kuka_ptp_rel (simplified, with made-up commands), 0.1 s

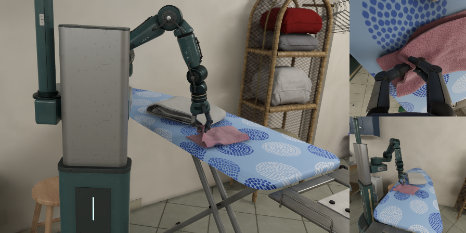R joints 20 79 43 116 23 13 -44, 163 -381 933, 6 -17 -98, 24 -95 18, 0, tips 0 -3 116, 10 7 119, -10 8 120. Torso joints 789. Camera -1167 -163 1385, 95 -8 -29, -6 -100 6

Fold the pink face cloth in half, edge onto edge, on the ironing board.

PTP_REL {A1 -4.59, A2 6.37, A3 1.15, A4 -2.26, A5 4.78, A6 1.64, A7 -9.34}
SET_thumb({thumb_x 0.0, thumb_y 1.1, thumb_z -1.6})
SET_index({index_x 0.0, index_y -1.2, index_z -0.1})
